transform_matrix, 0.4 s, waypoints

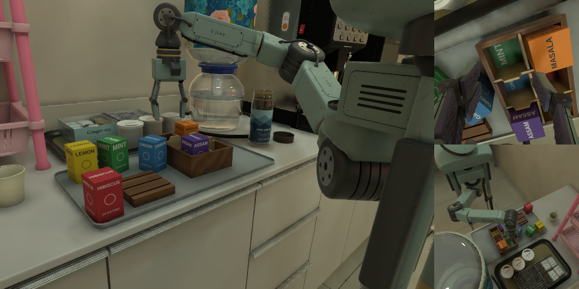R 727 106 137, 0 0 -100, -24 -97 0, 63. Base. Camera 7 464 320, 76 -56 -33, -58 -81 5
matrix: 0.971 -0.237 0.001 0.727 -0.237 -0.971 -0.003 0.106 0.001 0.003 -1.000 0.137; gripper: 0.063
base: 0.000 0.000 0.000

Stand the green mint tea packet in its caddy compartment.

matrix: 0.630 -0.777 -0.002 0.708 -0.777 -0.630 0.002 0.228 -0.003 0.000 -1.000 0.137
